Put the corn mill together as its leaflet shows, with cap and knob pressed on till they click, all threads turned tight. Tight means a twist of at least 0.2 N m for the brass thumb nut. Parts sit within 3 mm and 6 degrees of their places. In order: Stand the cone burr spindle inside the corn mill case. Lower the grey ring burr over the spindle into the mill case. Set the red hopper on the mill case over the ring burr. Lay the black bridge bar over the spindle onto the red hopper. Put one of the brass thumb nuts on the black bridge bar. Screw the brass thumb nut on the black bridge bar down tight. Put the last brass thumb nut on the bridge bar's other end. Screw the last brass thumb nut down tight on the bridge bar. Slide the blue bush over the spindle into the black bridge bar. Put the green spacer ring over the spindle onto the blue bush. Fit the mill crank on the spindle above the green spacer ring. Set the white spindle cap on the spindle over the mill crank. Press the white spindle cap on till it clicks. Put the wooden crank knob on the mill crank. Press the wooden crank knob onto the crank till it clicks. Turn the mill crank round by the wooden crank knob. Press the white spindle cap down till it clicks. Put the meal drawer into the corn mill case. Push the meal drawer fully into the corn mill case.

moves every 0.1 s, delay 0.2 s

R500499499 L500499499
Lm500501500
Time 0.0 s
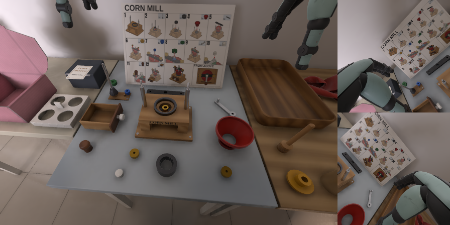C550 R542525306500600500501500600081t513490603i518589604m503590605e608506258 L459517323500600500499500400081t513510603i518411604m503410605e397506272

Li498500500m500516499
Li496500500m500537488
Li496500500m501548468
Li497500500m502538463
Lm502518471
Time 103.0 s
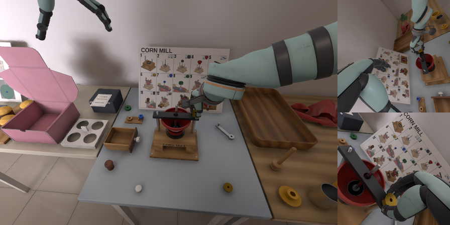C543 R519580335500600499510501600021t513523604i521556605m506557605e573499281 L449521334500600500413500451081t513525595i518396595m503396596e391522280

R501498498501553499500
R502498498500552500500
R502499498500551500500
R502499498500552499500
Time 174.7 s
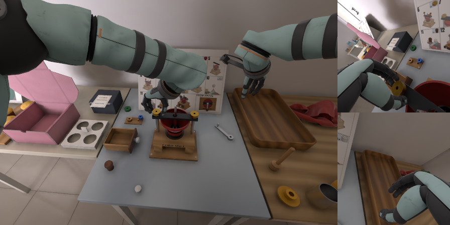C543 R567574354499600500585500553034t513516604i520563605m505563605e584504280 L486581338500600501591501458031t512482604i520439605m506439605e449509292

hold
Lt500495500i500505500m500505500
hold
Li500505500
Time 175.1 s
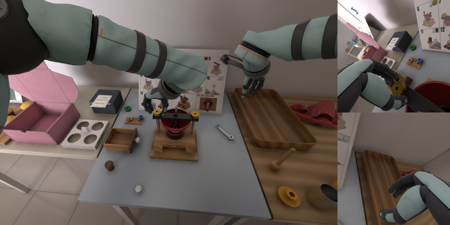C543 R567574354500600500585500553034t513516604i520563605m505563605e584504280 L487581338500600501591500458031t512482604i520439605m506439605e449509291

Lt500501500i500505500m499500500
Lt500495499i500503499m500502499
Lt501488497i499505498m500505498
Lt501486496m500506498
Lt501489498m500504499
L499498499500505500500t501489497i500505499m500505499
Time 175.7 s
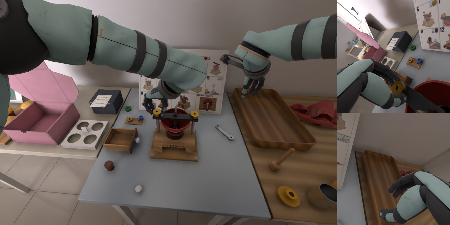C543 R567574354500600500585500553034t513516604i520563605m505563605e584504280 L487581338500600501591500458022t513478604i520444605m506444605e449509291

L499498499500515500500e492495498
L499499499500527500500
L499499499500540500500
L499499499499547500500t500488497i499506499m499506498
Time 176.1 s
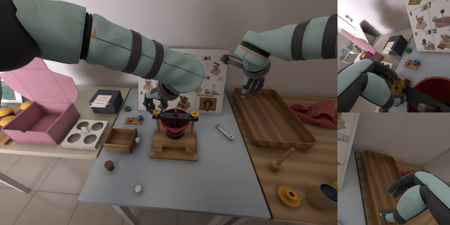C543 R567574354500600500585500553034t513516604i520563605m505563605e584504280 L487581338499600501579501439022t513478604i520444605m506444605e445507291

L499499499499549500500t501487496i499507498m499507497e444524508
L499499499500549499500t501485496i499508498
L499499499500549499500t501484496m500508497
L499499499500550500500
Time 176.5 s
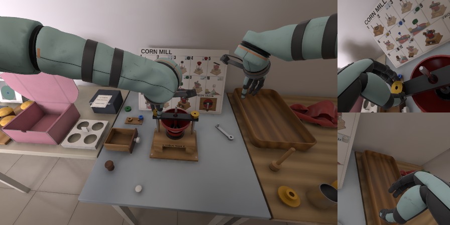C543 R568574354500600500585500553034t513516604i520563605m505563605e585504280 L487581338500600500517500401021t513478604i520444605m505444605e422515293

L500499499500550500500
L500499499499550500500
L500500498499549500500
L500499498500550500500
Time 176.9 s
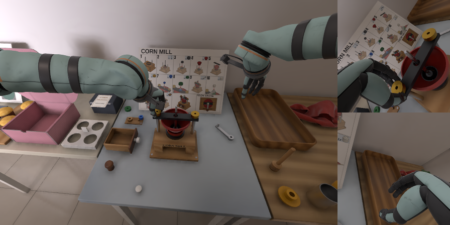C543 R568574354500600500585500553034t513516604i520563605m505563605e585504280 L487581338499600500445500417021t513477604i520444605m505444605e405527292

L500499499500550500500
L500500499500550500500
L500499498500550500500
L500499498500550500500
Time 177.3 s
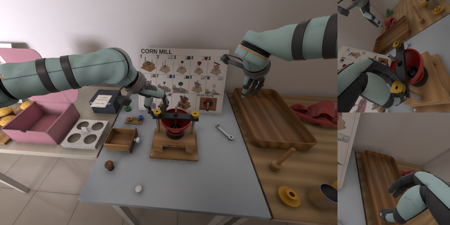C543 R568574354500600500585500553034t513516604i520563605m505563605e585504280 L487581338500600500403500477021t513477604i520444605m505444605e403539294

L500499498500550500500
L500499498500548500500
L501499498500542501500e545510512
L501498497500537501500e546514510
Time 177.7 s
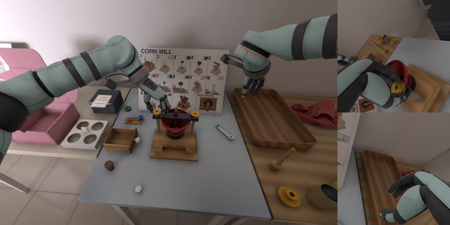C543 R567574353500600500585500553034t513516604i520563605m505563605e585504280 L487581338501600500413501549021t513477604i520444605m505444605e418546300

L500499497501526501500e536515506
L500499498501511501500
hold
hold
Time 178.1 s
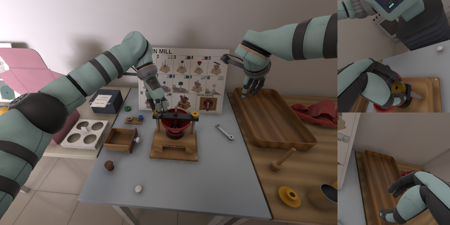C543 R567574353500600500585500553034t513516604i520563605m505563605e584504280 L487581338501600500438501578021t513478605i520444605m505444605e430551302

Lt501484495m500506498
L500499498500495501500t500492498i499503499m500503499
L500499498500486501500t500501500i500499500m500500501
L499499498500471500500m500499500
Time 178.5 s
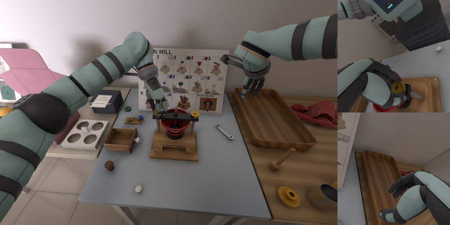C543 R567574353500600500585500553034t513516604i520563605m505563605e585504280 L487581338500600500436500577021t513478605i520445605m505444605e430551302

L499499498501456500500t501501500i500498500m500498500
L499498498501450500500t501501500i500497500m500497499
L499498499501449499500t501503500i500496500m500496500
L499499499500449499500
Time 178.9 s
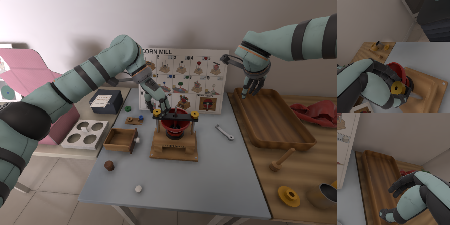C543 R568574353500600500585500553034t513516604i520563605m505563605e585504280 L487581338499600501404499528026t513480605i520443605m505442605e415555299

L500498499500448499500e474494489
L500498499501449499500t500501500
L500498498501450499500
L500498498501449499500
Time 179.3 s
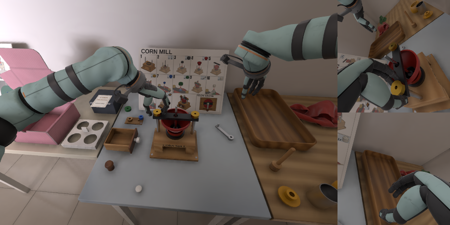C543 R568574354500600500585500553034t513516604i520563605m505563605e585504280 L487581338499600500412499453031t513483605i521439605m505439605e403551294

L501498499500448499500
L501498499500449499500
L501498499501449499500
L500498500501448500500
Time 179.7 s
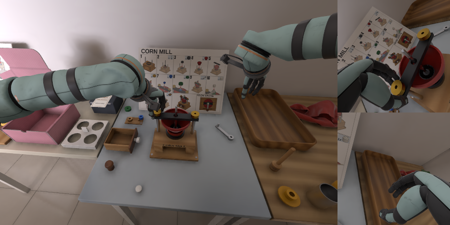C543 R568574354500600500585500553034t513516604i520563605m505563605e585504280 L487581338500600500470500405031t513483605i521439605m505439605e407540296

L500498500500448500500
L500497499500449500500
L500497498500449501500
L500499497499449501500e559462491
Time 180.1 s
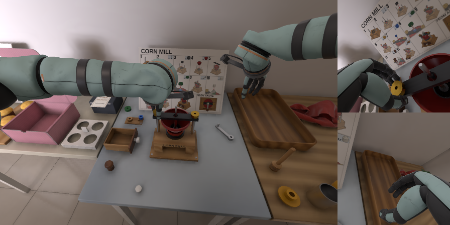C543 R567574354500600500585500553034t513516604i520563605m505563605e584504280 L487581338501600500546500411031t513483605i521439605m505439605e425526298

L500499498499452500500e566456481
L500495499501469500500e546469482
L500494500t502499500e518491493
Le504501500
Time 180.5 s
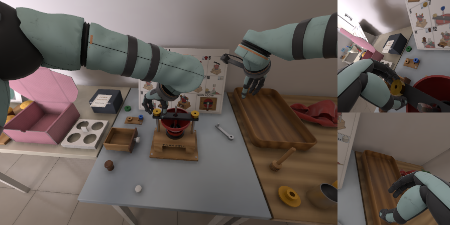C543 R567574354500600500585500553034t513516604i520563605m505563605e584504280 L486581338500600501590500457032t511484605i521439605m505439605e448509292

hold
Lt500496500i499502500m500502500
Lt500494500i499505500m500505500
hold
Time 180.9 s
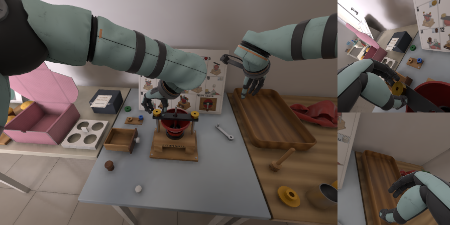C543 R567574354500600500585500553034t513516604i520563605m505563605e585504280 L487581338500600500591500458030t513482605i520439605m505439605e449509292

Lt500500499i500505500m500505500
Lt500499500i501500500m501500500
Lt500492498i500503499m500503499
Lt501484497i499505499m500505498
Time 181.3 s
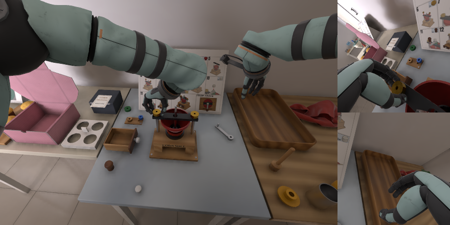C543 R567574354500600500585500553034t513516604i520563605m505563605e584504280 L487581338500600500591501458025t513480604i520443605m505443605e449509292

Lt502480494i499508498m499508497
L499498499500501500500
L499498499500511500500i499509498m500509497e495496498
L498498499500523500500
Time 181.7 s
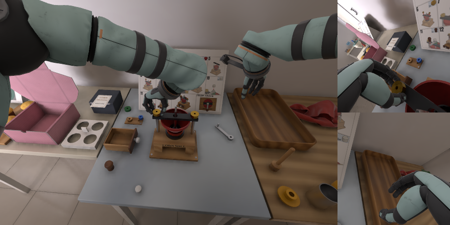C543 R567574354500600500585500553034t513516604i520563605m505563605e584504280 L487581338500600500590501457021t513477604i520444605m505444605e449509292

L498498499500535500500t501483495
L499499499500544499500
L499499499500549500500
L499499499500550500500
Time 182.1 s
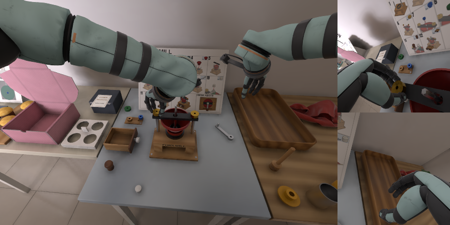C543 R567574354500600500585500553034t513516604i520563605m505563605e584504280 L487581338500600500558500419021t513477604i520444606m506444605e436509293

L500499499499549500500
L500499499499549500500
L500499499500550500500
L500499499500550500500
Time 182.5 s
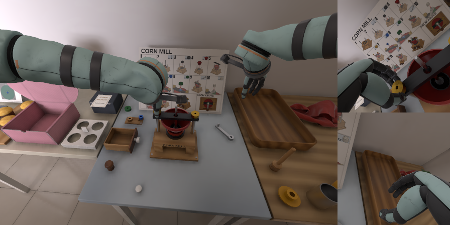C543 R568574354500600500585500553034t513516604i520563605m505563605e585504280 L487581338500600500487500401021t513477604i520444606m506444605e414520293

L500499498500549500500
L500499498500549500500
L500499498499550500500
L500499498499551500500
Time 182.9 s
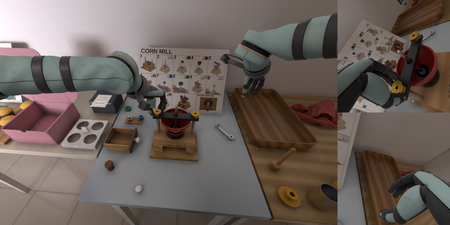C543 R568574353500600500585500553034t513516604i520563605m505563605e585504280 L487581338500600501423500437021t513477604i520443606m506444605e402531291

L501499498500550500500t502483495i498510497
L501499498501550500500
L500499497500550500500
L500499497500550501500
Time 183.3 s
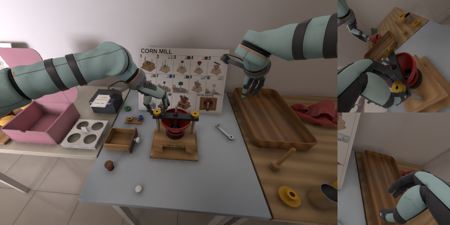C543 R568574353500600500585500553034t513516604i520563605m505563605e585504280 L487581338500600500400500507020t516477604i520443606m505445605e408543296

L500498497500545501500t496483495e546511514
L500498497500539501500e544511510
L500499498501532501500e542514507
L500499499501518501500t492484495i500508498
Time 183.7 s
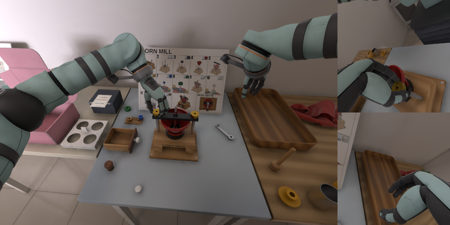C543 R567574353500600500585500553034t513516604i520563605m505563605e585504280 L487581338501600500427501568019t519476604i519445605m505445605e424548301

hold
Lt489485495i500507498
hold
L500499499500500500500t488485495i499506498
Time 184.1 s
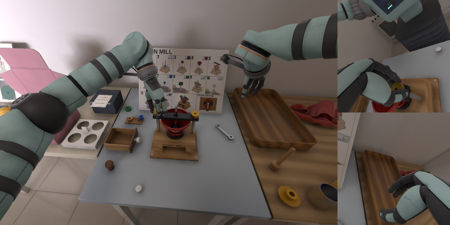C543 R568574354500600500585500553034t513516604i520563605m505563605e585504280 L487581338501600500438501579017t520475604i520446605m505444605e430550303

hold
hold
hold
L502499501501494502500t495490497i500503499m500507497
L503498501501486502500t497496499i500501500m500503499
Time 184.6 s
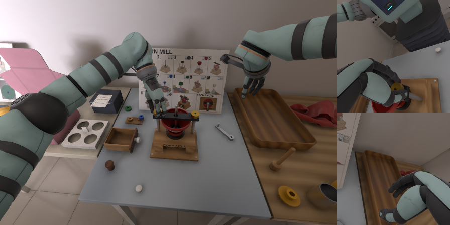C543 R568574354500600500585500553034t513516604i520563605m505563605e585504280 L486581338502600500438501579017t518475604i520447605m505444605e430551303

L502498501501471501500t500501500i500499500m499500500
L502499501500457501500t500501500m500499500
L501499501500451501500t500501500i499498500m500499500
L500499500501450500500t500501500i499499500m500498500
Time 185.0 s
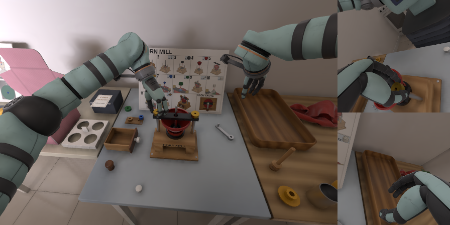C543 R568574354500600500585500553034t513516604i520563605m505563605e585504280 L487581338500600500417500555021t518477605i521445605m505442605e420554301

L500498499501449499500t499504500i499497500m500496500
L500498498501450499500t497504500i500496500m500497500
L499498498501450499500t496504500i500495500
L500498498501451499500t496502500i500497500
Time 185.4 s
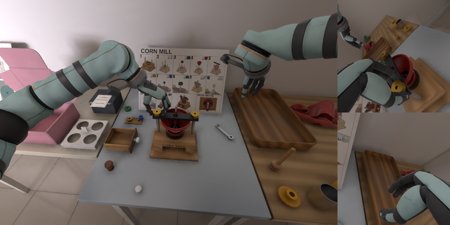C543 R568574353500600500585500553034t513516604i520563605m505563605e585504280 L487581338499600500402499482027t518480605i520442605m505440605e405552295

L501498499500451499500i500499500
L500498499500450500500t498500500i500501500
L500498499500450500500
L501497499501454499500
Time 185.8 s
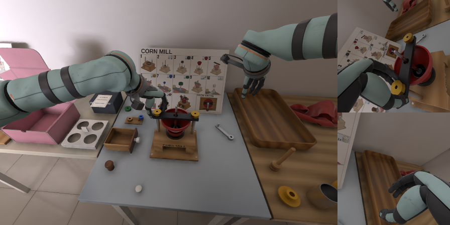C543 R568574354500600500585500553034t513516604i520563605m505563605e585504280 L487581338500600500440500420032t514483605i520438605m505439605e404542294

L501497499501471500500
L500498499
L499498499500498500500
hold
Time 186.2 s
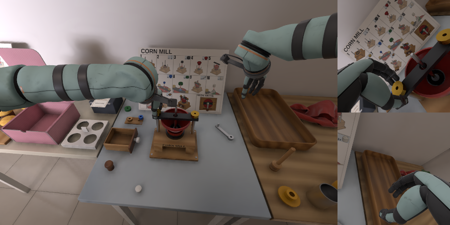C543 R567574354500600500585500553034t513516604i520563605m505563605e584504280 L487581338500600501489501401031t513483605i520439605m505439605e411535296

L499499499
hold
hold
hold
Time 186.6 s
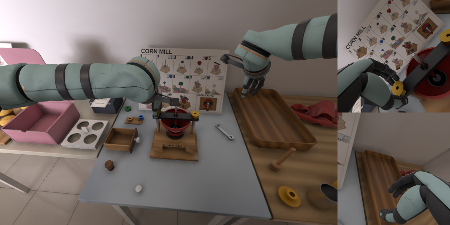C543 R568574354500600500585500553034t513516604i520563605m505563605e585504280 L487581338500600501490501401031t513483605i520439605m505439605e411535296

L499499499
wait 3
Lt500494500i500505500m500505500
hold
Lt500494500i500505500m500505500
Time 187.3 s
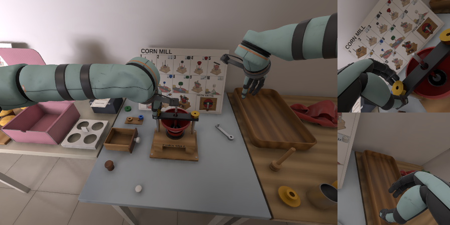C543 R568574354500600500585500553034t513516604i520563605m505563605e585504280 L486581338500600500490500401031t513483605i520439605m505439605e411535296

Lt500500499i500505500m500506500
L500499499i499500500m500506500
Lt500498500i500501500m500501500
Lt501484496i499506498m500505497
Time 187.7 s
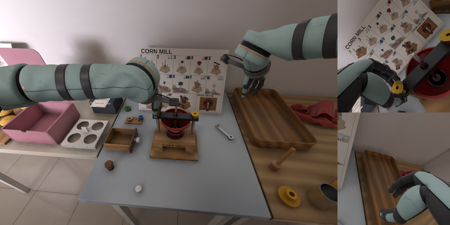C543 R568574354500600500585500553034t513516604i520563605m505563605e585504280 L486581338500600501490501401023t513480605i520443606m505445606e411535296

L500498498t503472491i499513496m499510495
Lm499511495
hold
Li498513496m500511495
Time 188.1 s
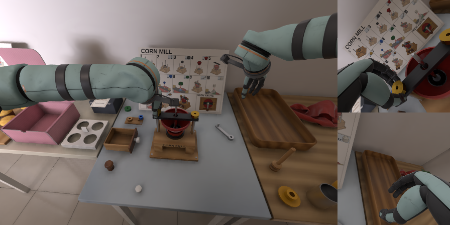C543 R568574354500600500585500553034t513516604i520563605m505563605e585504280 L487581338500600500490500401020t513477604i521444605m505446605e411535297

hold
L500498499500505500500t503474490i497513496m500512495
L500498499500514500500
L499498499500521500500t504473490
L500498499500523500500t503472489i498514495
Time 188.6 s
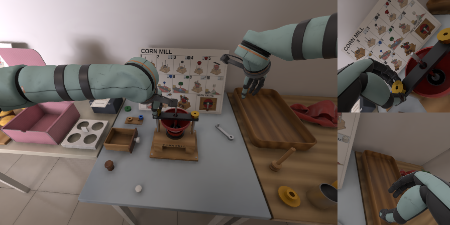C543 R568574354500600500585500553034t513516604i520563605m505563605e585504280 L487581338500600500480500402020t513477605i520444605m505446605e409536296

L500498499500522500500t501469487i498516494m500513494
L501499499500522500500t499467484i498518493m500513493
L501498499500520500500
L501498498500518500500t496467484
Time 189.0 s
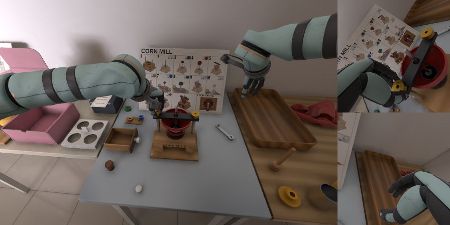C543 R568574353500600500585500553034t513516604i520563605m505563605e585504280 L486581339500600500449500414018t519477604i520444605m505448604e404542294

L502498498500513500500t494467485i497519493m499512494
L502498498500507500500
hold
Lt492468485m501511495
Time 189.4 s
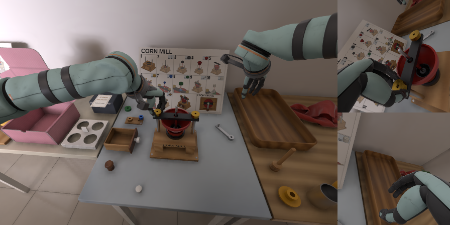C543 R568574353500600500585500553034t513516604i520563605m505563605e585504280 L486581339500600500434500425017t520476604i520444605m504449604e402544293

hold
hold
Lt491468484
hold
Lt490468484
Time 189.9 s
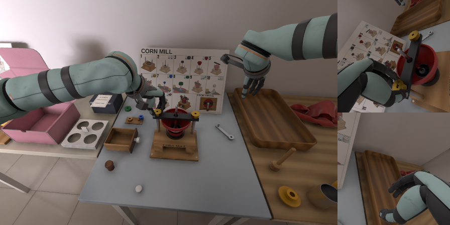C543 R568574353500600500585500553034t513516604i520563605m505563605e585504280 L486581339500600500434500425018t520476604i520444605m505448604e402544293

hold
L501498498500500500500t496481494i499511497m500507497
Lt500498500i500501500m500501500
L501498498500498500500t501501500i500499500m500499500
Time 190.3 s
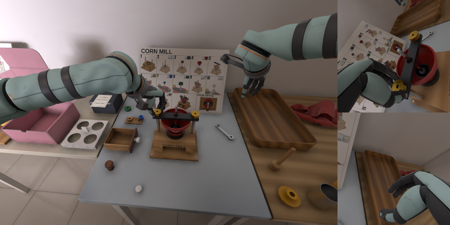C543 R568574354500600500585500553034t513516604i520563605m505563605e585504280 L486581339500600500434500425018t519476604i520444605m505448605e402544293

L501498498500493500500t500501500i500498500
L501499498500483500500t499501500i500498500m500498500
L501499498500468500500t500502500i500497500m500498500e514490506
L501498498500458500500t497506500i500495500m500493500
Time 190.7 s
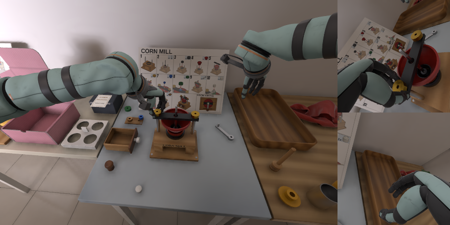C543 R568574353500600500585500553034t513516604i520563605m505563605e585504280 L486581338500600500444500417023t520479605i520441606m505446605e403542294

L500498499501454500500t495506500i500497500m501492500
L500498500501462501500t494503500i500499500m501493500
L500497500501480501500m501497500
L499498499t498499500m500501500
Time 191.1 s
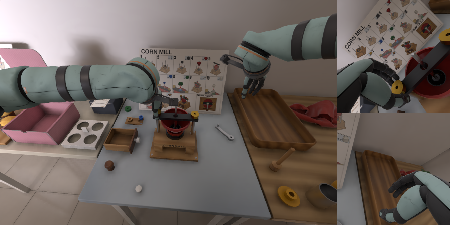C543 R567574354500600500585500553034t513516604i520563605m505563605e584504280 L487581339500600500502500400034t515484605i520438606m505438605e414534297

Lt499499500m500501500
hold
hold
L500498498t499497500i500503500m500502500
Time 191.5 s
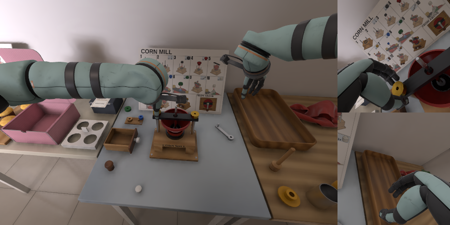C543 R568574354500600500585500553034t513516604i520563605m505563605e585504280 L486581339500600501507501400033t513484605i520438606m505438605e415533297

L500499497t499494500i500506500m500505500
Li500506500
L500498499500502500500t500494500i500506500m500505500
L499498499500510500500t500499500i500501500m500505500
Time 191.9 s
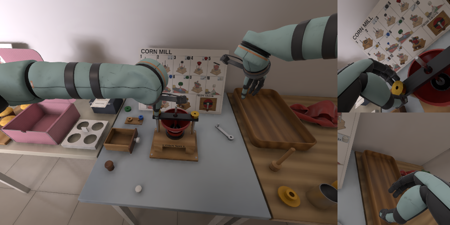C543 R567574354500600500585500553034t513516604i520563605m505563605e584504280 L486581338500600501507501400025t513480605i520442606m505442605e415533297

L499499499500518500500m500505500
L499499499500522500500t500491498i499506499m500503499
L499499499500522500500t501478493i498512496m500507496
L499498499500521499500t502473490i498515495m500510495
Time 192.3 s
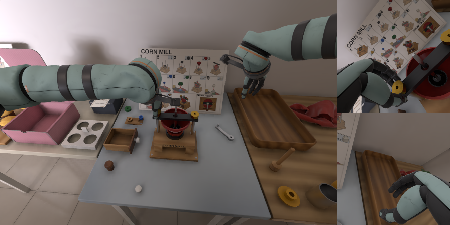C543 R568574354500600500585500553034t513516604i520563605m505563605e585504280 L486581338499600501484500401023t513479605i520443606m505445606e410537296

L500498498500518500500
L500498498500511500500t501472489i498517495m499510496
Lt500470487i497519493m499511495
Lt500467484i497521492m499512494
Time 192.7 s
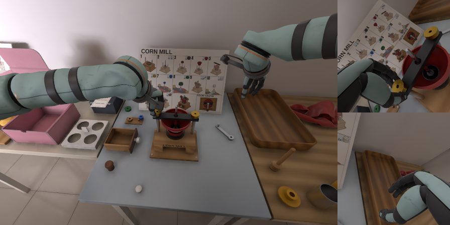C543 R568574354500600500585500553034t513516604i520563605m505563605e585504280 L486581338500600501460501408019t515477604i520443606m505447604e405541295

Lt500468485
L501498499500501500500
L502498499500507500500t499468485m501510495
L502498499500513500500
L501498499500516500500
